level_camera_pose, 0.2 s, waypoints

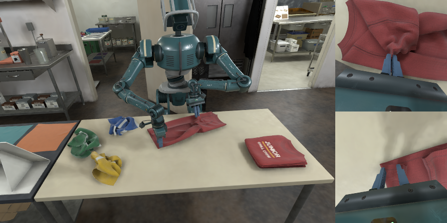R -78 707 796, 0 100 -1, -31 1 95, 30. L 162 688 1032, 12 93 -34, -94 0 -34, 4. Base. Camera 1524, -3 53 85, 100 5 0
R481677449500600499469501595030 L540672508512593466406500466004 B500500500

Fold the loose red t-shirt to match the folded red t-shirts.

R480677449500600499469501595030 L541672508512594468406500466006
